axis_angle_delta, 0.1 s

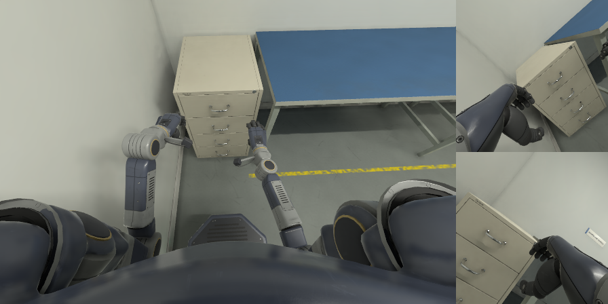R 542 -130 154, 69 4 -72, 72 3 70, 56, tips 15 11 124, 21 82 125, 4 83 125, -13 83 122, -28 85 110. L 483 165 265, 31 -4 -95, -94 14 -31, 53, tips 15 -13 124, 21 -81 125, 4 -81 125, -12 -81 121, -28 -83 110. Base. Head -3 60. Camera 98 -3 759, 49 -3 -87, -5 -100 0

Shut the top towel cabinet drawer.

done
